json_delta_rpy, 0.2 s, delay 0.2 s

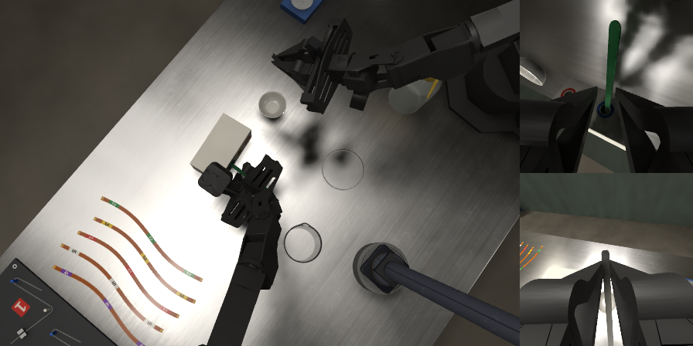R 386 -119 213, 79 32 -53, 37 -93 0, 6. L 337 42 25, 58 -27 -77, -6 93 -37, 21. Camera 195 135 886, 13 -13 -98, -74 -68 0

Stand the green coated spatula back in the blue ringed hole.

{"right": {"grip": 0.00}, "left": {"position": {"x": 0.2, "y": -0.1, "z": -0.3}, "rotation": {"roll": -0.1, "pitch": 0.0, "yaw": 0.2}, "grip": 0.24}}
